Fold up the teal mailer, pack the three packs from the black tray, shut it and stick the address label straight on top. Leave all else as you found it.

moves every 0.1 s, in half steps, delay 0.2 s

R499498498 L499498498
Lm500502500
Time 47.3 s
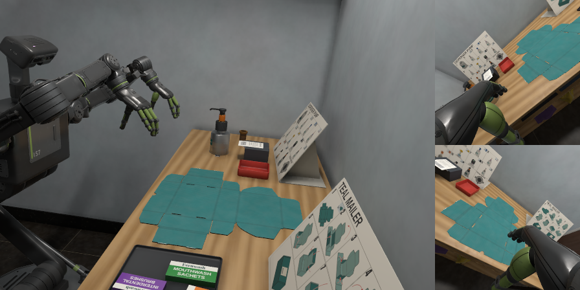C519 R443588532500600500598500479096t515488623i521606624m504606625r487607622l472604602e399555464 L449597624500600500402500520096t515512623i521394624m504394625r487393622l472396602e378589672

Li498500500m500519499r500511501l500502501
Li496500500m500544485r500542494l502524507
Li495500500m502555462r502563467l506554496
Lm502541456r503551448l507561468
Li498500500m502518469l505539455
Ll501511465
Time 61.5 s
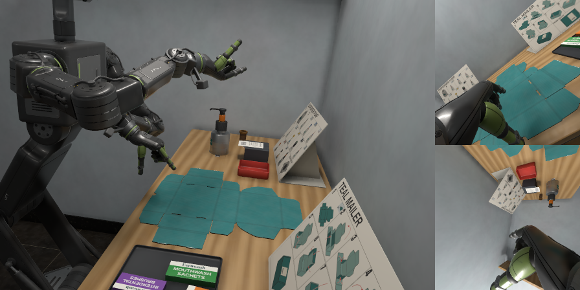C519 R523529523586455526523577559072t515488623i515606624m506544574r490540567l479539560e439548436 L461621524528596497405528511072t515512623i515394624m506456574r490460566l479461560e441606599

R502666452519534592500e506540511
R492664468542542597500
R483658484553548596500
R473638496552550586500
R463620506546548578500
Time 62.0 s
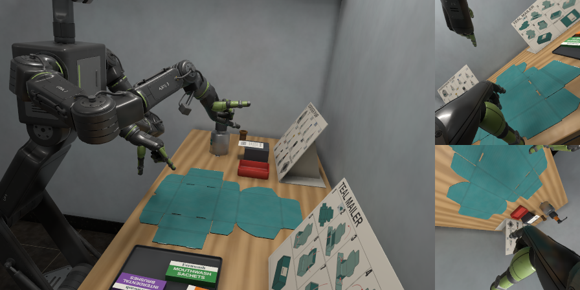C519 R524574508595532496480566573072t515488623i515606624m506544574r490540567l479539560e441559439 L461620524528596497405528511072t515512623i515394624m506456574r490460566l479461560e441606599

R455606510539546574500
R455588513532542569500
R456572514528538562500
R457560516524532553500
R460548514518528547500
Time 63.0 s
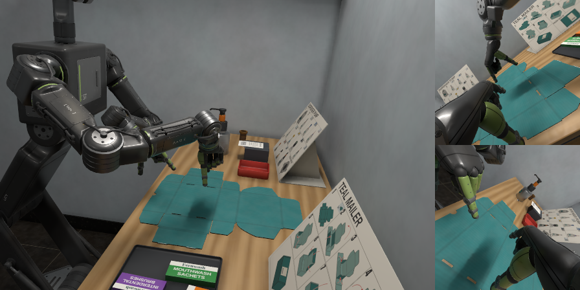C519 R501619513506600499508501600072t515488623i515606624m506544574r490540567l479539560e440576447 L461620524528596497405528511072t515512623i515394624m506456574r490460566l479461560e441606599

R495500503
hold
R498498501500500500500
hold
R499512503t500508502i500493502 L498510501t500492502i500507502
R499552503t500512501i500489501 L498544501t500488501i500511501
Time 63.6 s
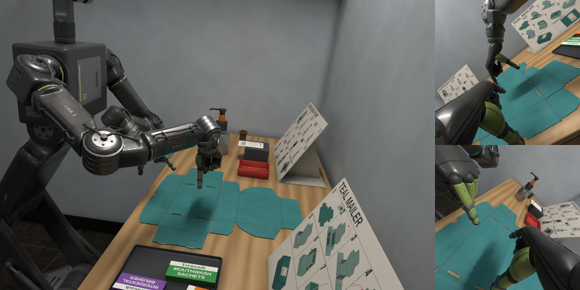C519 R500620513500600500511500599072t515488623i515606624m506544574r490540567l479539560e439577447 L461620524528596497405528511072t515512623i515394624m506456574r490460566l479461560e441606599

R497586504t500511501i500488501 L497574504t500489501i500512501
R496592502500502500500t500509499 L497586504t500490498i500512495e478514527
R498580501t500511501i500489501m500500499r500500498l500500499 L496582502t500491493i500512487e482510521
R499562503t500503500i500497499m501500500r500500499 L498566501t500488486i501513483e482510514
R498544501t500507500i500494500 L498550501t501489485i500505491e487508509
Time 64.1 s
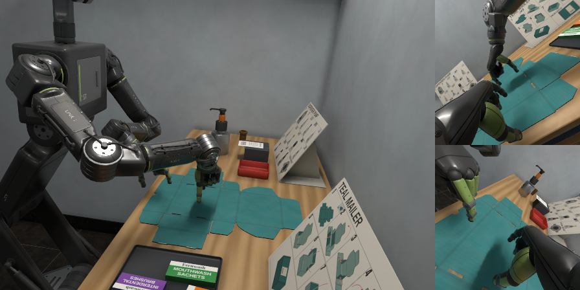C519 R499638514499600500512500599051t515502624i516592625m506544574r490540567l479539560e437585451 L461636524528596497405529511048t515497624i516412623m506456574r490460566l479461560e436610604

R498522501t500497499i500503499m500500501 L496536502t500495491i500503494
Rt502499499l500500501 L498524501i499500499
Rt501499499i500503499 L503512501t499496500i500504499m500500499r500500498l500500499
Rt500499499i499503499 Lt501491499i501509497m500500497r500500497l500500497
Rt499499499i499503499 L504508503t502490499i502510496l501500497
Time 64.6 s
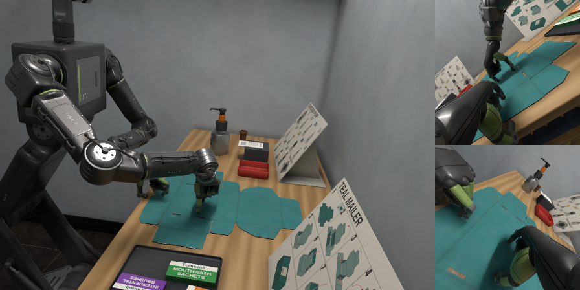C519 R500644514500600500512500599046t516504624i515587625m506544574r490540566l478539559e437587453 L460647524528596496405529511030t515485608i516422608m506456574r490460566l479461560e433611605

Rt498500499 Lt502501499i500497499m501500500r500500499l500500499
R495514498500500500500t498500500 L504504503t501506500m500500503r500500502l500500502
R489524501i499503500 L512504498t502507500i499493502l500500502
R482532500i500504500 L520504494t501506500
R473536501 L524504494t502504500
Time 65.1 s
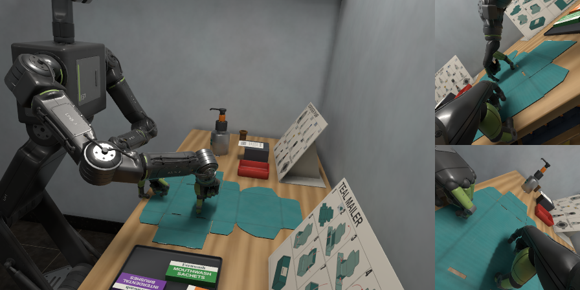C519 R499645514501600500512500599047t515504622i515588624m506544575r490540566l478539560e436587453 L461647524528596497405528511026t515481606i516424607m506457574r490460565l479461559e434611605

R469536501 L524504494
R473536501 L521506498499498498500t503501499
Rt510501501i503501501 Lt504499499
Rt513501501i504500501 Lt504497498
Rt514502501i504499501 Lt505496498
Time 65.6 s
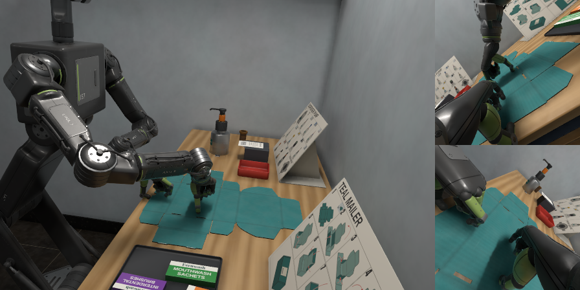C519 R496645515503600500512500599049t504503622i512592623m506544575r490540566l478539560e435588451 L464647523527596496404527512033t514488608i516423608m506456575r490460566l479461559e435611604

Rt515502501i504499501
R483536498t515503501i504498501 L517506498t505495498
R481536499t515503501i504497501 L519504497t505495497
R478536498t515503501i504497501 L519502497t505494497
R478536498t516503501i504496502 L520498496
L520496496t505494497
Ri504495501 L522492495t504493497
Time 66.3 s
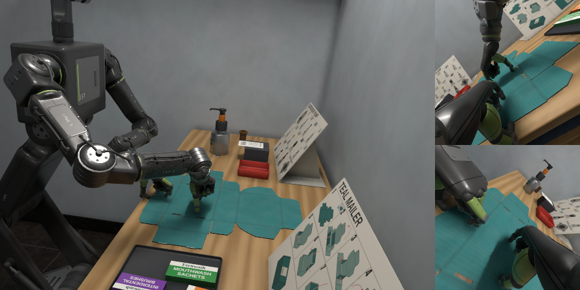C519 R496645515503600499512500599049t505504623i514592624m506544575r490540566l478539560e434588450 L463647524526596497404526512032t515486607i516423608m506456575r490460566l479461559e435611605

L522490495t504493496
Rt514503500i504495500 L524488494t503492496
Rt514504501i503494501 L524486494t502492495
L522486495
L522482495t500493495e515490494
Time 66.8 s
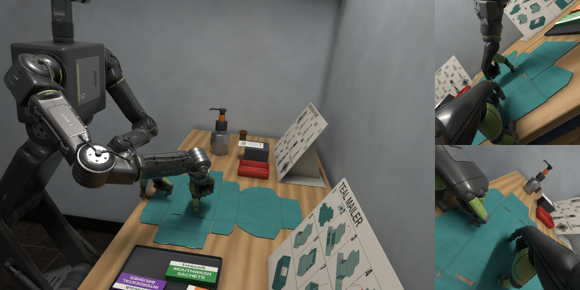C519 R496645515503600500512500599047t508505623i516591624m506544575r490540566l478539560e434588450 L464646524527596497404527512030t519485608i516423608m506456575r490460566l479461559e435610604

Rt512504501 L523482497t499493495
Ri502495500 L525482496
Ri501495500 L528480497t498494496
L530472498
Rt512505501 L535468497t498495496
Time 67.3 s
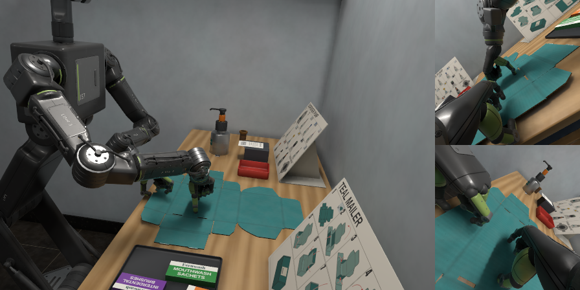C519 R496645515503600500512500599047t508504623i516589624m506544575r490540566l478539560e434588450 L464643523527596496404527512028t518483606i516423608m506456575r490460566l479461559e437609604

L539468497
L535472502t498496497
R491536496 L515480510502498499500
R495536496t512506501i501496501 L491496525501498502500t498500499
R497536495 L470522545501500506500t500504501e487504543
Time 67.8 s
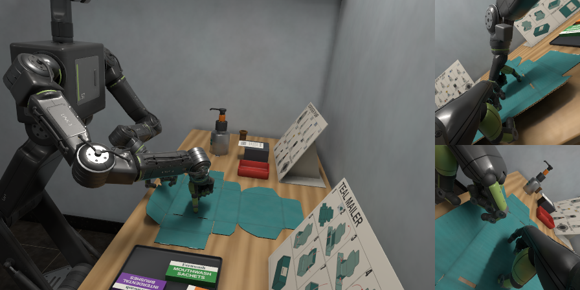C519 R495645515503600500512500599047t507504623i515589624m506544575r490540566l478539560e434588450 L467635522527596496405528511025t517479605i516423608m506456575r490460566l479461559e439608603

R496536493 L467544562501500511500t501506502
Rt508507501 L481558567502500512500t501505502
Rt507507500 L494558557501500511500t500503501
R495536494t506507500i498497500 L501534531
Rt506508501 L502508508499500503500
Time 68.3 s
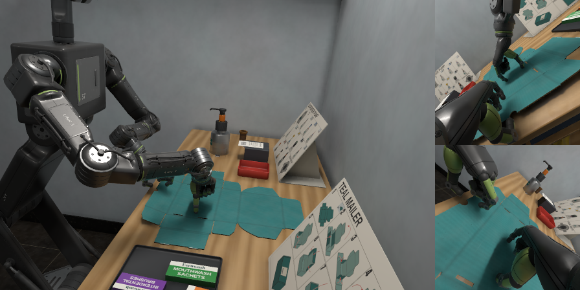C519 R496645515501600500511500599047t511504623i518589624m506544575r490540566l478539560e435588451 L462645537520598498403520511028t516483606i516423608m506456575r490460566l479461559e434608619

Rt505508501i497497500 L502500499
hold
Rt504508500i497497500 L512500501
Rt503508500i496497500 L537500505501500502500
L551496507502500504500e524480508
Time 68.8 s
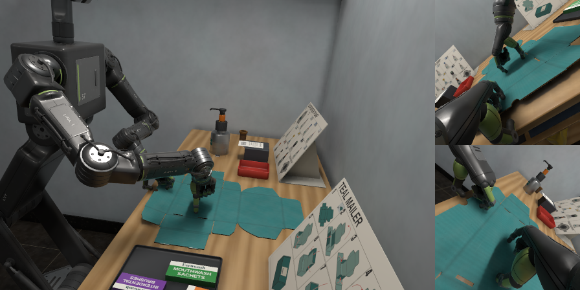C519 R496645515501600500511500599047t511504623i517589624m506544575r490540566l478539560e435588451 L462647539519598497402519511029t516483607i516423608m506456575r490460566l479461559e433608620

R493536495t503508501 L540484504
R491534496i497497501 L523472501
R488534495 L518466500
R488534495 L521466498
Ri500498500 L531464499
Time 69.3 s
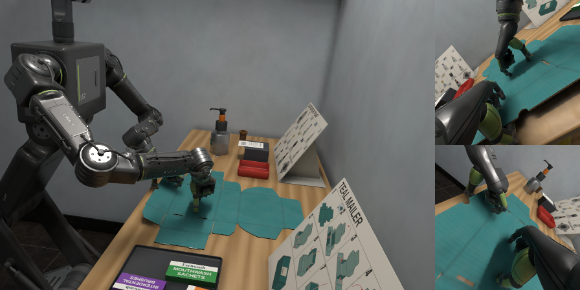C519 R496645515501600500511500599047t510504623i514588624m506544575r490540566l478539560e435588451 L470644540517599498402517511029t516484607i516423608m506456575r490460566l479461559e437604621

L545466504500500504500
Ri501499500 L561478517500500509500e527470513
L572490525501500511500e526466520
Ri502499500 L578500524502500508500t498498499e521472514
L575508514e516482505
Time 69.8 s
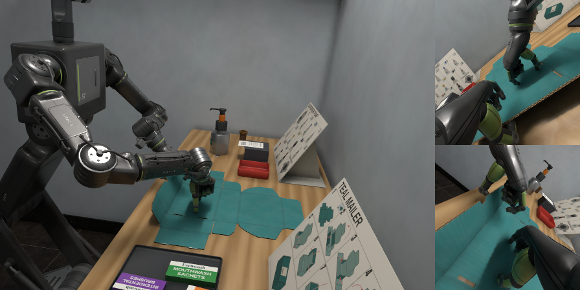C519 R496645515502600500512500599046t509505623i513588624m506544575r490540566l478539560e435588451 L481636542513599498402513511030t517485607i516423608m506456575r490460566l479461559e444598623

L564516509e512490501
Rt505508501i502499501 L546518505e506496499
Ri502499501 L524514503t498497499e502498499
hold
Rt505508501i502499501 Lt498497499
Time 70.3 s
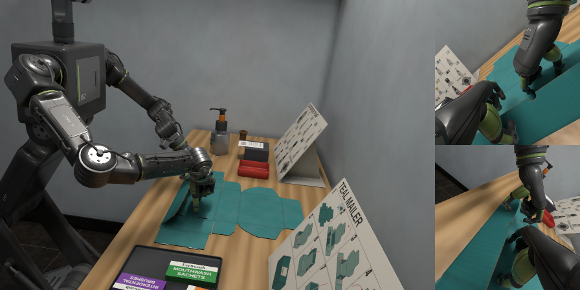C519 R496645515502600499512500599046t509505623i514589624m506544575r490540566l478539560e435588450 L495639545510599499401510511030t516485607i516423608m506456575r490460566l479461559e446595623

hold
Ri503499501 L501502506500504500500
L482492516500518500500
L461486529500530500500t499498499
L447490541500536500500
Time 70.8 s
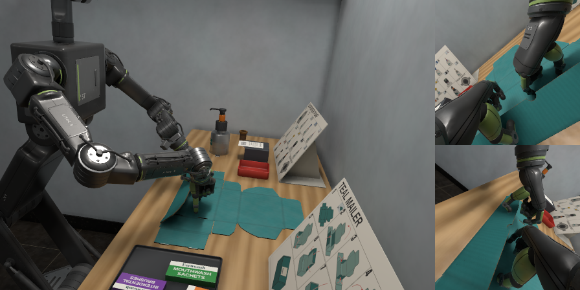C519 R496645515502600500512500599046t510505623i515589624m506544575r490540566l478539560e434588450 L494638545510599498402510514028t515483606i516423608m506456575r490460566l479461559e446594626

L445498549500538500500
L447508558500538500500
L456514566502536504500t500501500
Ri501499500 L479516576504532507500e465434579
R486536496 L508512571505526509500t501502501
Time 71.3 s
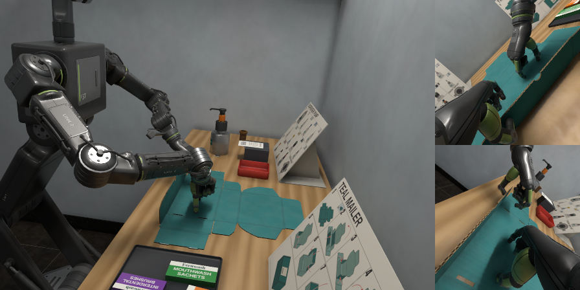C519 R496645515502600500512500599046t511505623i515589624m506544575r490540566l478539560e434588450 L481637558510599496412511546027t515481606i516423608m506456575r490460566l479461559e436585648

L546498539501514506500
L569488502
Ri502500500 L571486472501500502500
L559488453
L534486437
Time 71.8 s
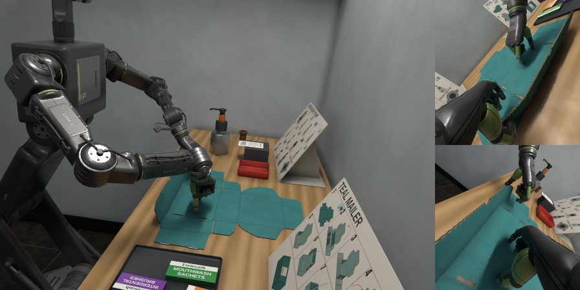C519 R496645515502600499512500599046t510505623i515589624m506544575r490540566l478539560e434588450 L490637568504600496420506559029t516484607i516423608m506456575r490460566l479461559e439576652

Rt504509501 L506484427
Ri501500501 L478486428
L459492436e519520463
L450504447t501499499
Rt504509500 L454510461
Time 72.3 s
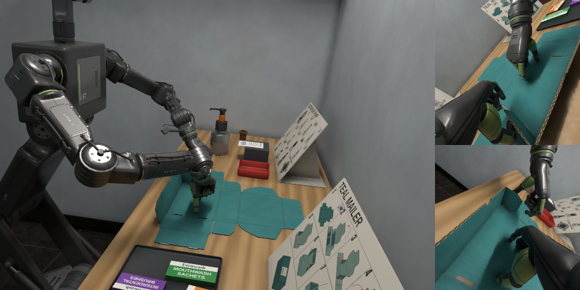C519 R496645515502600499512501599046t511505623i515589624m506544575r490540566l478539560e435588451 L494634553504600497419505559029t515484607i516423608m506456575r490460566l479461559e447581641

L474508480
hold
Lt501501500
Ri501499501
hold
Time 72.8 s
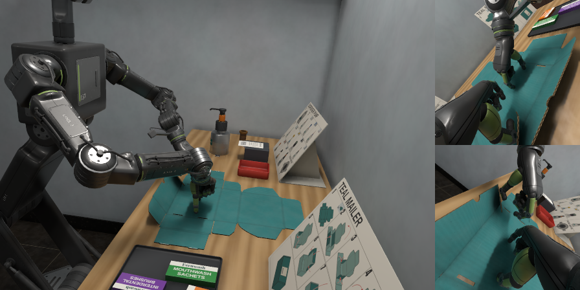C519 R496645514502600500512500599046t510506623i515590624m506544575r490540566l478539560e434588450 L485636544504600497419505559028t516483606i516423608m506456575r490460566l479461559e448585635

L500500500
L501502502
hold
hold
R490534498i501498500 L523480517502500504500t500501500
R492534497 L543462534506502508500
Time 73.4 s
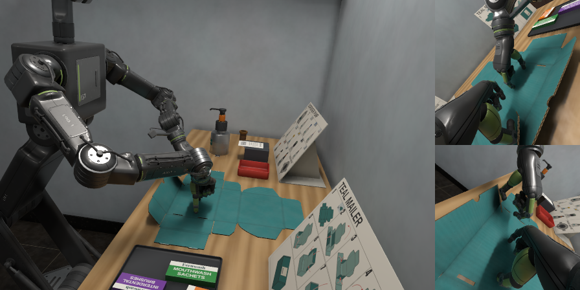C519 R496645514502600500512500599046t510506623i515590624m506544575r490540566l478539560e434588450 L485636544504600497419505559029t516483607i516423608m506456575r490460566l479461559e448585636

R496534497 L544456527516504518500
R498532496 L535462515524510528500
R500532496i499498501 L549474520519526524500
R501532497 L569488536510540511500
L579496547504546503500
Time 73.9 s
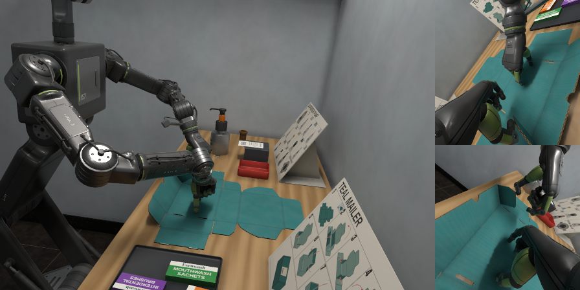C519 R497645514501600500512500599046t512505623i517590624m506544575r490540566l478539560e435588451 L493628550491599508422488562029t516484607i516423608m506456575r490460566l479461559e454575634

L581502550500548500500
R496532497i497497500 L575510544488542495500
Rt500509500 L566520540477534490500
Ri496497499 L561530538465524485500
L557536535458518479500
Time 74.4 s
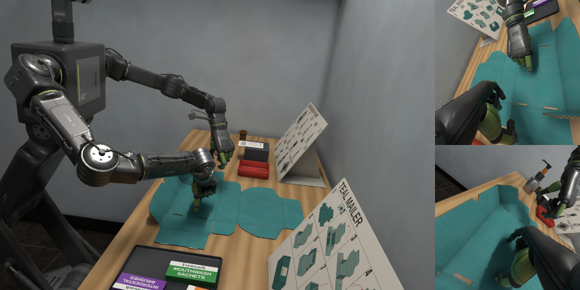C519 R497645514500600500511500599046t515505623i517590624m506544575r490540566l478539560e436588452 L514627563493599511456487589029t516484607i516423608m506456575r490460566l479461559e457571633

Ri497497500 L552544534458514479500
L546548528461512482500
L528554515476506488500
L512556505491502496500
L504548500
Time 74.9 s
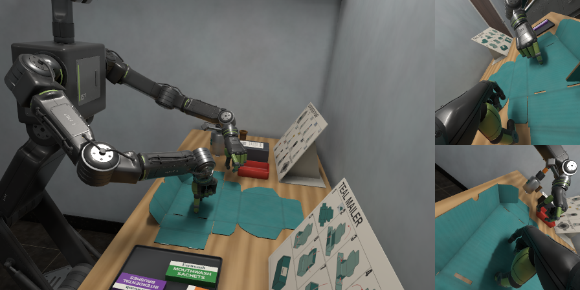C519 R498645514501600499511501599046t515505623i514589624m506544575r490540566l478539560e436588452 L528638570507596475470526592029t516484607i516423608m506456575r490460566l479461559e452585629

Ri499498500 L502536499
L500520500
L500510500
Ri500498501
hold
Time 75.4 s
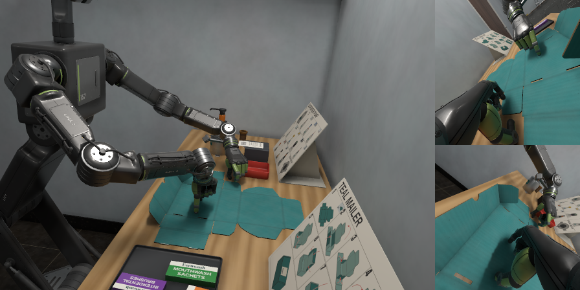C519 R497645514501600499511501599046t515505623i514589624m506544575r490540566l478539560e436588452 L529647570508596473471528591029t516483607i516423608m506456575r490460566l479461559e452587624

L499508498
L497508490
L495506482
L494504476
L492502477
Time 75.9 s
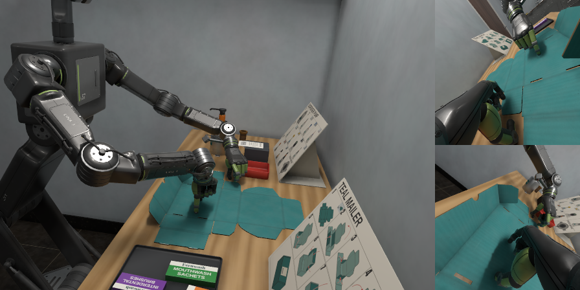C519 R498645514501600500512500599046t515505623i515589624m506544575r490540566l478539560e436588452 L529647570508596473471528591029t516484607i516423608m506456575r490460566l479461559e452587624

L494502485
Ri500498500
Lt502499500
L498504492
hold
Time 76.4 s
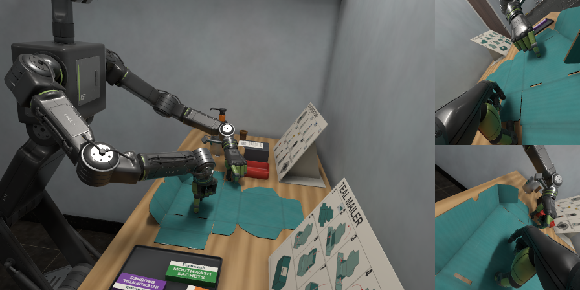C519 R498645514501600500512500599046t515505623i515589624m506544575r490540566l478539560e436588452 L528647567508596473471528591030t514484607i516423608m506456575r490460566l479461559e452588624

hold
L499504489t503499500
hold
Ri500499501 L498504488
Lt503498499
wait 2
L497500486
L497496486
L496492484t504498499e501494506
Rt499510500 L496488484
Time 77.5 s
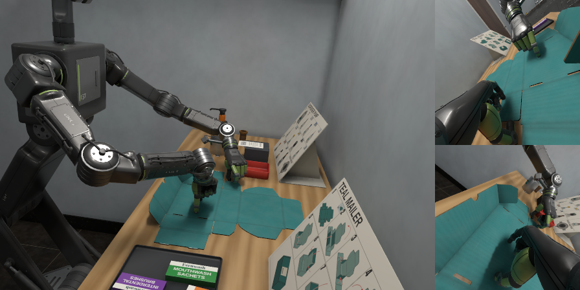C519 R498645514501600500512500599046t516505623i515589624m506544575r490540566l478539560e435588452 L528647567508596474471528592030t515484607i516423608m506456575r490460566l479461559e452588624

Ri499500500 L498486483
L497486481
L495480478
L495474473t504497498
L494472472
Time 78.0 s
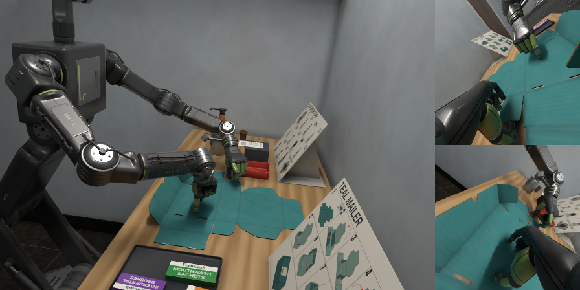C519 R498645515501600500512500599046t515505623i515589624m506544575r490540566l478539560e436588452 L528643566509596474471528592030t515484607i516423608m506456575r490460566l479461559e452586626

L494472467
L494474463
Ri499501500 L493478465
Rt500510500 L494488485t504499499
L498500510503500501500
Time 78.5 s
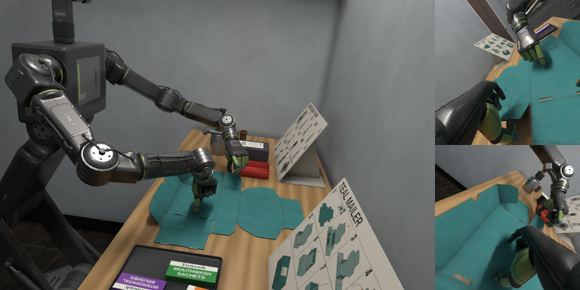C519 R498645514501600500512500599046t515505623i515589624m506544575r490540566l478539560e436588452 L527635562509596473471528591027t516481606i516423608m506456575r490460566l479461559e453583628

L502522530505500502500t502502500
L506542537508500503500t498502501
Ri499499501 L505558527511500503500t497502501
Ri499499501 L505556513511498503500t497502501
Ri499499501 L503534505508500503500
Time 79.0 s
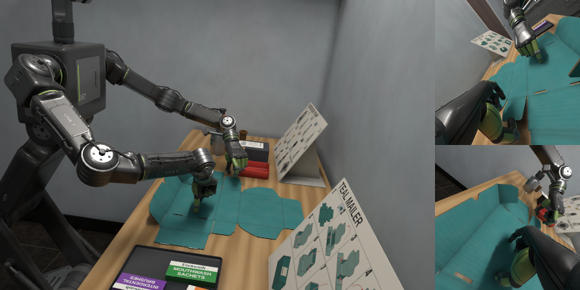C519 R498645514501600499512501599045t515506623i515590624m506544575r490540566l478539560e436588452 L528641567507597478471523593028t519482606i516423608m506456575r490460566l479461559e453584628

Ri499499500 L501512502
hold
hold
L503500476
Ri499498500 L504498455503500501500e514492479
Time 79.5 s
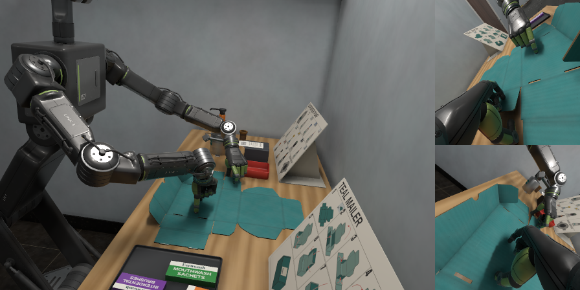C519 R498645514501600500512500599046t515506623i515590624m506544575r490540566l478539560e436588452 L528647569505598482471518594029t516484607i516423608m506456575r490460566l479461559e454585625

L503486462
L501474481
L498470488
L498466483t499500500
L498468471503504496500
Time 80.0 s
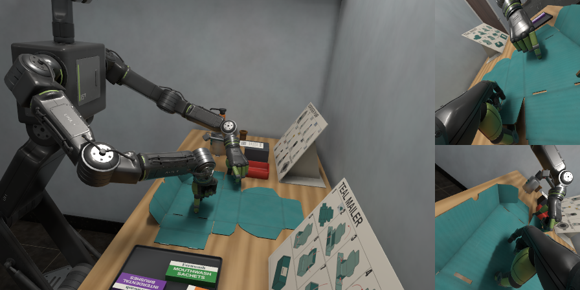C519 R498645514501600499512501599046t515506623i515589624m506544575r490540566l478539560e436588452 L528643561505599484471517594029t516484607i516423608m506456575r490460566l479461559e456583623

L497472456508510494500
L498482445512516489500t500499499
Ri499498501 L497496443513520486500
L491508432509522491500
L489518427503520496500
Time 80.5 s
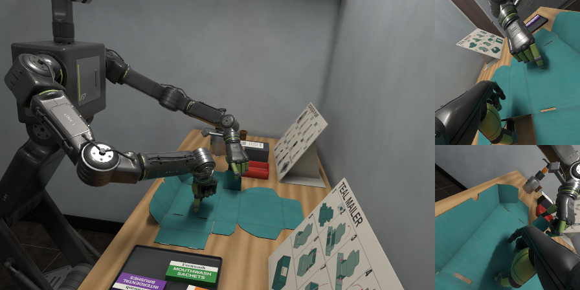C519 R498645514501600499512501599046t515505623i515589624m506544575r490540566l478539560e436588452 L527637550512599490482512598029t516484607i516423608m506456575r490460566l479461559e459580619

L491532435500516500500
L492540450500512500500
L495528473
Ri500498500
hold
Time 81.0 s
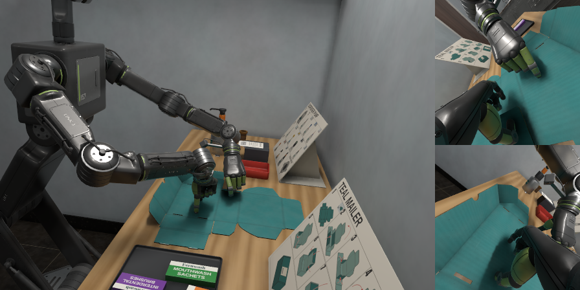C519 R498645514501600500512500599046t515506623i515590624m506544575r490540566l478539560e436588452 L525644535512599490496510599028t516483607i516423608m506456575r490460566l479461559e461583604

hold
Lt500501500
L503496505
L506464528500494500500e505482540
L508430554500488500500e504466577
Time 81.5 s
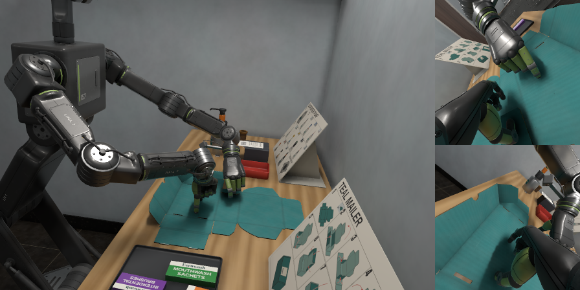C519 R498645514501600500512500599046t516506623i515590624m506544575r490540566l478539560e436588452 L525644535512599490495510599029t516483607i516423608m506456575r490460566l479461559e461582604

L502426572498490501500
Ri499497501 L492438579495494503500
L473462586490502507500
L454484592487512509500
Rt499509500 L445496597485516510500
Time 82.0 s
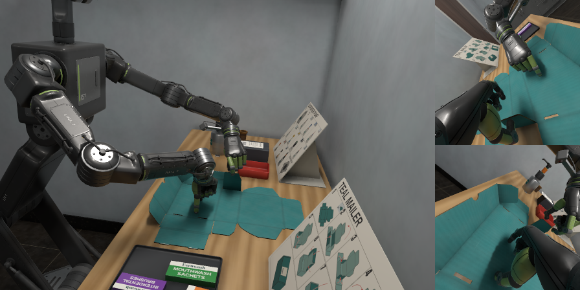C519 R498645514501600500512500599046t516506623i515589624m506544575r490540566l478539560e436588452 L523628554511599488489514598029t516483607i516423608m506456575r490460566l479461559e458577627

L445498597485516510500
L447504593485516510500e451500562
Ri499498500 L450514590486514507500
L460538582491510505500
L470562572496504505500
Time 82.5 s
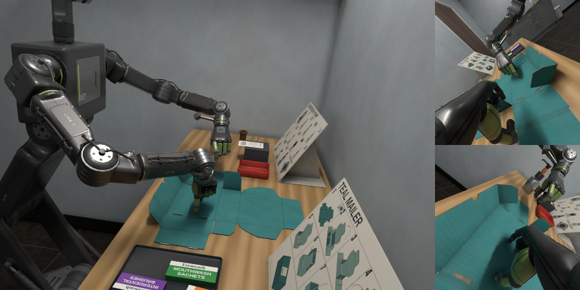C519 R498645514501600500512500599046t515506623i515589624m506544575r490540566l478539560e436588452 L508628580501596473501527596029t516483607i516423608m506456575r490460566l479461559e444578646

L481570558
L488566542
L495556521
L498542505
L502522499
